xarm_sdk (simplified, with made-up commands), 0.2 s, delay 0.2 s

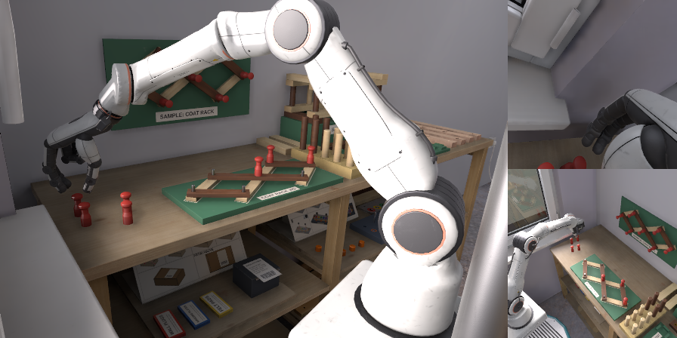R 798 205 85, 13 -4 -99, 80 60 8, 35, tips 21 38 176, 34 94 178, 9 94 178, -14 57 94, -30 55 84. Base. Camera -71 601 444, 59 -74 -34, -77 -63 3
arm.set_servo_cartesian([798.1, 205.4, 84.7, 175.2, 6.2, 126.4])
arm.set_gripper_position(215)
arm.move_thumb(21.3, 38.3, 176.3)
arm.move_index(33.5, 94.0, 178.0)
arm.move_middle(8.7, 94.2, 178.0)
arm.move_ring(-14.0, 56.9, 94.1)
arm.move_little(-30.0, 55.3, 84.2)
base.move(0.0, 0.0, 0.0)

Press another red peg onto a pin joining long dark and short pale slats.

arm.set_servo_cartesian([798.1, 204.4, 81.6, 175.2, 6.2, 126.4])
arm.move_thumb(21.2, 37.7, 176.4)
arm.move_index(34.3, 94.6, 177.7)
arm.move_middle(8.6, 94.2, 178.0)
arm.move_ring(-14.1, 56.9, 93.5)
arm.move_little(-29.5, 55.2, 84.1)
base.move(0.0, -0.1, 0.0)
